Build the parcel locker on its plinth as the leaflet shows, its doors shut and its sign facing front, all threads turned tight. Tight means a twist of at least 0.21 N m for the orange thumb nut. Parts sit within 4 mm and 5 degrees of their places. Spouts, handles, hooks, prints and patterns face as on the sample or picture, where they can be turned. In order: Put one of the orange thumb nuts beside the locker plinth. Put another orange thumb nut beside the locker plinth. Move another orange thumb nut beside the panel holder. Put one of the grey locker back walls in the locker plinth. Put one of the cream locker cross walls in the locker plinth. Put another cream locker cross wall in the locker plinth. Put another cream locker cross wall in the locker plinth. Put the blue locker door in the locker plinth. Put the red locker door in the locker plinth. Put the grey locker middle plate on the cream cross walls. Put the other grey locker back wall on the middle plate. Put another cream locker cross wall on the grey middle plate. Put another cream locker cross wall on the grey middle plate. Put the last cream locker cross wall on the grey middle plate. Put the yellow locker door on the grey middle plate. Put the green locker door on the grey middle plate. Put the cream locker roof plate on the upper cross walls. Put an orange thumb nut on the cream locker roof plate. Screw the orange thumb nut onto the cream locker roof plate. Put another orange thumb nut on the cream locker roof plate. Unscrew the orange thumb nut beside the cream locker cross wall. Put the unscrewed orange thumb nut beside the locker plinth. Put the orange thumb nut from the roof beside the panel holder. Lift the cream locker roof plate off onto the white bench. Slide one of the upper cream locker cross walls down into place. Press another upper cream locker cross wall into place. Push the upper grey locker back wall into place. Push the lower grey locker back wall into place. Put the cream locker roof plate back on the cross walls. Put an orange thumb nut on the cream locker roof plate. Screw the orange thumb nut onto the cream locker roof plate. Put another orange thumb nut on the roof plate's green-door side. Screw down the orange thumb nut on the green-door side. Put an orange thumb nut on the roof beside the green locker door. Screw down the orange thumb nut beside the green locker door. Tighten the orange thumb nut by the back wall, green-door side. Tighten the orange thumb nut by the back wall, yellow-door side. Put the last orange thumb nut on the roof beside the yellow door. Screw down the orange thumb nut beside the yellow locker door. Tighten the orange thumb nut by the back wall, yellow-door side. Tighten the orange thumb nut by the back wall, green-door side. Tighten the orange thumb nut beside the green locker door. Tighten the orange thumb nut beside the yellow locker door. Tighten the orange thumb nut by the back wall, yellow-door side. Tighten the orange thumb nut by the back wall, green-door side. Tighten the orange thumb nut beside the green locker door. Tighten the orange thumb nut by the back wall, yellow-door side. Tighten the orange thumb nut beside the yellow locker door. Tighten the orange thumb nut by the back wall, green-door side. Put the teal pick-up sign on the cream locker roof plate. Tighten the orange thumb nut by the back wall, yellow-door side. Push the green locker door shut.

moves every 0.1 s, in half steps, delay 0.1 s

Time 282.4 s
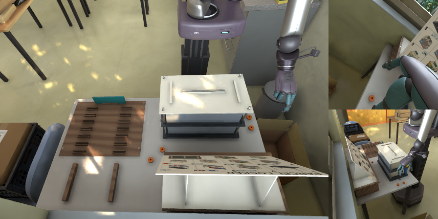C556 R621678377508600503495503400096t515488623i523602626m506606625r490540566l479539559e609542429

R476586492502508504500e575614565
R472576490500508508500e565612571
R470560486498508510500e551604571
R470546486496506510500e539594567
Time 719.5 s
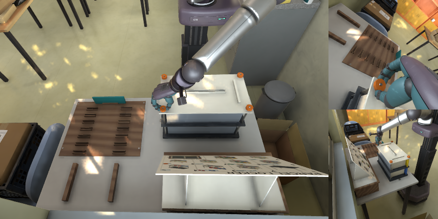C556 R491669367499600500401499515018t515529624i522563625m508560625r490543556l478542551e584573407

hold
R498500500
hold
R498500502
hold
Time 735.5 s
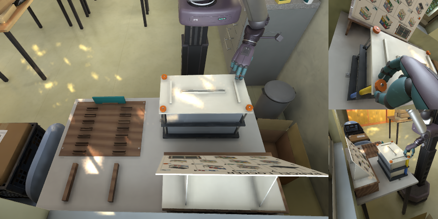C556 R583669411500600500449500414026t515526624i524568625m506566625r490540566l479539560e551548405

R498498502500530500500t500504500i500496500m500495500
R498498502500536500500t500499500i500496500m500499499
R498498502500540500500i500496500m500500499
R500500504500540500500t500507498i500498499m500495498
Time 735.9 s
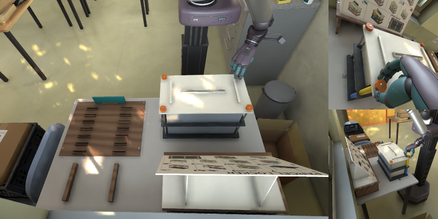C556 R583669411500600500434500425024t515525625i524563625m506565626r490540566l479539560e552550404

R500500504500540500500t502521494i499493497m499489496r500500498l500501498
R498500504500540500500t502522494i498492497m499488496r500500497l501500497
R498498504500540500500t503523493i498490497m499485495l501501497
R496498504500540500500t504526491i498488496m499483493r500500497l501501497
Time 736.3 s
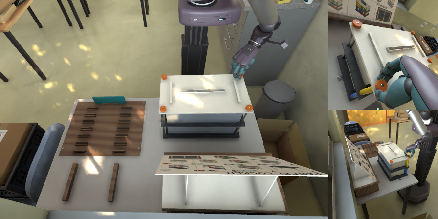C556 R583669411500600500418500442019t513529624i524562625m506565626r490540563l479539557e552552403

R496498504500540500500t506529489i498487496m499481492r500500497e494516492
R496498504500540500500t508532486i497485494m499480490l500500498
R496498504500540500500t509533485m500480490r500500497l500500498
R496498506500532500500l500500498
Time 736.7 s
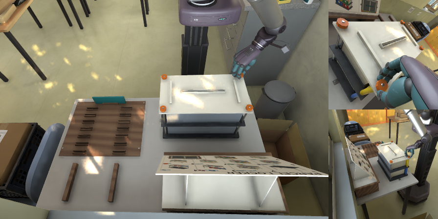C556 R584669410500600500408500462017t509531623i525561624m504564626r491540560l479540554e552554402

R496498506500526500500t512533486r499501497l500501498
R496498506500518500500
R496498506500516500500t515532486m499479490l500501498
R496498506500516500500
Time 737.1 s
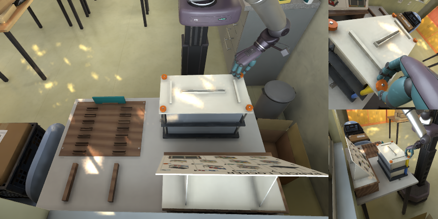C556 R584669410500600500404500473017t508531623i525561624m506564626r490541557l478541552e551555402

R498498502500498500500t516533485i496485494r500501499
hold
Rt517533485r500501499
hold
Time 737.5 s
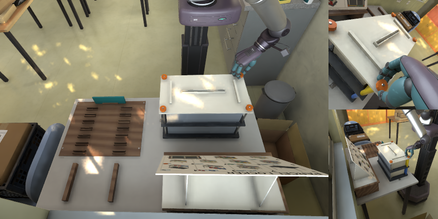C556 R584669410499600500404499472017t508531623i525561624m505564626r490542556l478542551e552555402

Rt518533485m500478489r500501499
Rt514524491i497489496m500484493
Rt504507498i499497499m499495498
Rt499499500i500501500m499501500r500499500
Rt499497500i500503500m499504500
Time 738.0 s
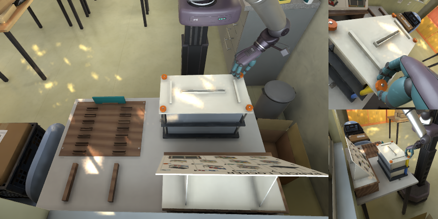C556 R583669410499600500404499472019t508529623i525562625m506565626r490543556l478542551e552555402

Rt501495500i500505500m500505500r500499501l500500501
Rt505492500i500510500m500508499r500500503l500499501
Rt506494501i499508501m501505500r500499504l500498505
Ri499504501m501502500r500499507l500499504
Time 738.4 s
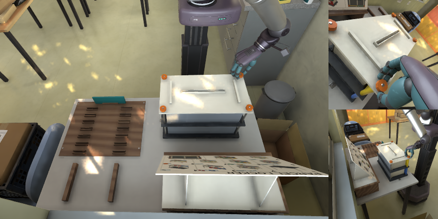C556 R584669410499600500404499472033t510523623i525570625m506572625r490542558l478541552e552555402

R498494502t503500501
R498472500500494500500i499499500r500500504l501499503
R496450488500488500500r500500502l501499503
R495442454500478498500r500500502l501499503
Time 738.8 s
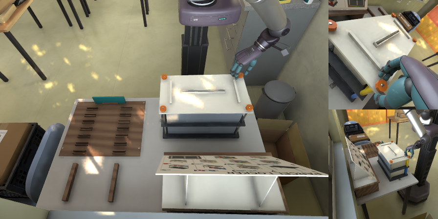C556 R584666410499600500404499471035t514522624i524572626m506572626r490541564l478539557e550552403

R494450418500468498500
R492466388500462500500l500500501
R492480372500460500500
R493490366500460500500e458498499
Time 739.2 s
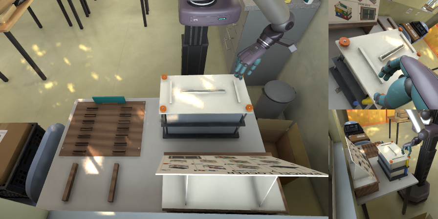C556 R583659396500600500411500454035t514522625i524572626m506572626r490541566l479539559e543546405

R491496366498458500500e460506497
R490502372498458500500
R490510384498460500500
R494526412498468500500
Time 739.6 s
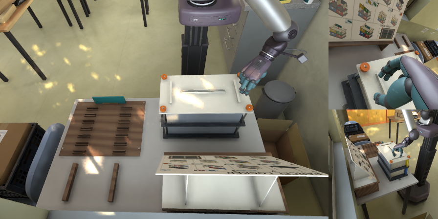C556 R582659374500600501424500435035t514522625i524572626m506572626r490541566l479539559e537547405

R495542442498478500500
R497552472498486498500
R498550490
R498532500
